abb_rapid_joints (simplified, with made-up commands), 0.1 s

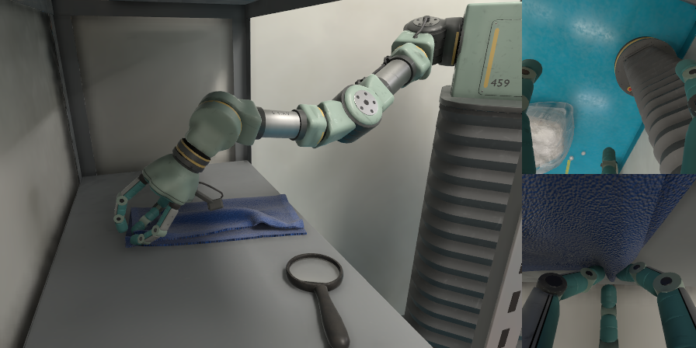R joints 65 11 48 42 113 69 112, 693 -593 973, 39 -51 -77, 92 28 28, 16, tips 0 -14 147, 14 9 147, -15 8 147. L joints 111 36 -96 117 -106 108 -45, 418 141 1151, 0 0 -100, 0 -100 0, 142, tips 0 82 147, 71 -41 147, -71 -41 147. Torso joints 450. Camera 1093 -154 1275, -84 -42 -34, -44 90 0
T_ROB_R: MoveAbsJ [64.9,11.2,48.1,42.0,113.2,69.2,111.5], v10, fine, tool0;
T_ROB_R: g_MoveTo 15.5;
T_ROB_R: Set_thumb [0.0,-13.7,146.9];
T_ROB_R: Set_index [14.3,8.7,146.7];
T_ROB_R: Set_middle [-14.8,8.2,146.6];
T_ROB_L: MoveAbsJ [111.4,36.5,-95.6,116.6,-106.0,107.8,-45.2], v10, fine, tool0;
T_ROB_L: g_MoveTo 142.1;
T_ROB_L: Set_thumb [0.0,82.0,146.6];
T_ROB_L: Set_index [71.1,-41.0,146.5];
T_ROB_L: Set_middle [-71.1,-41.0,146.5];
Set_torso [449.5];

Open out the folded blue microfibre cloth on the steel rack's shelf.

T_ROB_R: MoveAbsJ [64.8,11.1,48.2,42.2,113.2,69.1,111.5], v20, fine, tool0;
T_ROB_R: g_MoveTo 5.8;
T_ROB_R: Set_thumb [0.0,-7.7,146.9];
T_ROB_R: Set_index [10.3,5.7,146.7];
T_ROB_R: Set_middle [-9.8,6.2,146.6];
